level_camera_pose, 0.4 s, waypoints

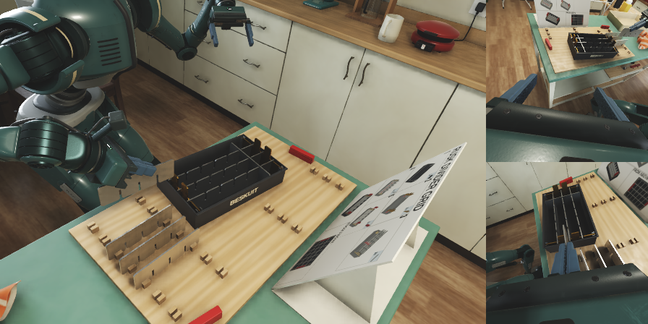R -137 469 520, 60 61 51, 65 0 -76, 2. L 19 404 1099, 28 56 -78, -94 0 -33, 110. Base. Camera 633, 8 63 77, 99 -12 0
R466617380560561551565500424002 L505601525528556422406500467110 B500500500

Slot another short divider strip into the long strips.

R485616388576561520525500403000
